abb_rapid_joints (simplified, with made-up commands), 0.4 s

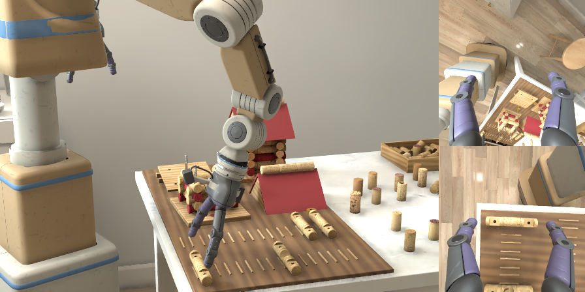R joints 58 66 -116 90 -50 3 45, 131 -451 69, -35 15 -93, 39 92 0, 126, tips 0 -72 146, 0 71 147. L joints 107 46 -123 127 -66 -3 -3, 298 300 271, 0 0 -100, 98 18 0, 126, tips 0 75 146, 0 -74 147. Torso joints 644. Base. Camera -612 -1517 658, 57 77 -29, 80 -60 -1
T_ROB_R: MoveAbsJ [57.9,66.0,-116.4,89.6,-49.6,3.1,44.7], v10, fine, tool0;
T_ROB_R: g_MoveTo 125.9;
T_ROB_R: Set_thumb [0.0,-71.5,146.4];
T_ROB_R: Set_index [0.0,70.9,146.9];
T_ROB_L: MoveAbsJ [107.3,46.2,-123.3,127.4,-66.3,-2.9,-2.8], v10, fine, tool0;
T_ROB_L: g_MoveTo 126.1;
T_ROB_L: Set_thumb [0.0,74.6,146.0];
T_ROB_L: Set_index [0.0,-74.0,146.6];
Set_torso [644.3];
Set_base [0.0,0.0,0.0];

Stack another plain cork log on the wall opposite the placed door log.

T_ROB_R: MoveAbsJ [57.2,65.9,-116.5,89.0,-48.8,3.1,44.3], v20, fine, tool0;
T_ROB_R: g_MoveTo 125.2;
T_ROB_R: Set_thumb [0.0,-70.9,146.5];
T_ROB_R: Set_index [0.0,70.9,147.0];
Set_base [0.0,-0.1,0.0];
